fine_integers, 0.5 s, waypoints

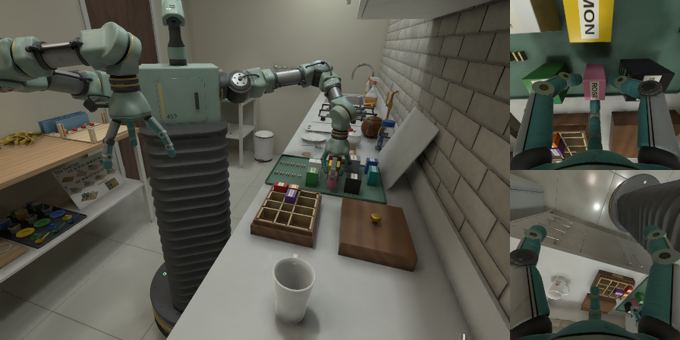R 423 -121 283, 0 0 -100, -70 71 0, 142, tips 0 -82 146, 71 41 146, -71 41 146. L 281 550 69, 0 -1 -100, 12 99 -1, 45, tips 0 30 147, 26 -16 147, -26 -15 147. Base. Camera 1082 -7 533, -86 25 -44, 27 96 1
42254,-12089,28294,-11958,29025,-43,14210,0,-8232,14614,7112,4106,14630,-7138,4121,14623,28070,54963,6930,1963,31344,-83,4462,0,3038,14662,2622,-1553,14681,-2609,-1495,14671,0,0,0

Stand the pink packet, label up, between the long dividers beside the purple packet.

42271,-12048,28293,-11925,29014,-23,14160,0,-8201,14603,7110,4094,14637,-7135,4111,14630,28075,54950,6911,1843,31405,34,3337,0,2446,14580,1993,-1142,14559,-1904,-1104,14539,-19,-34,-2
